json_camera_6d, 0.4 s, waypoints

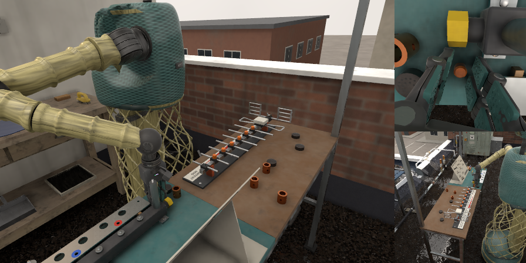R -146 240 875, 5 90 43, -81 28 -51, 29. Base. Camera 616, -5 -90 -44
{"arm": {"position": [-0.146, 0.240, 0.875], "rotation": [0.582, 0.320, -0.747, -0.811, 0.284, -0.511], "gripper": 0.029}, "base": [0.000, 0.000, 0.000]}

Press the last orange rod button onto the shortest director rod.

{"arm": {"position": [-0.147, 0.243, 0.877], "rotation": [0.583, 0.327, -0.744, -0.811, 0.297, -0.504], "gripper": 0.008}, "base": [0.000, 0.000, 0.000]}
